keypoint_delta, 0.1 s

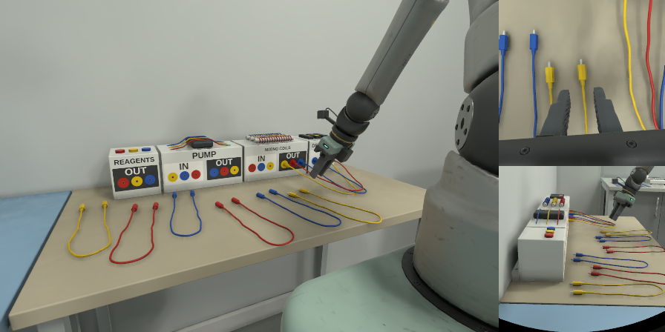R 201 214 748, -34 87 36, 74 1 68, 26. Camera 1072, 0 25 97, 100 -1 0

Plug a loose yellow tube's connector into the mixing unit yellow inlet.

R488528513501500499501500499
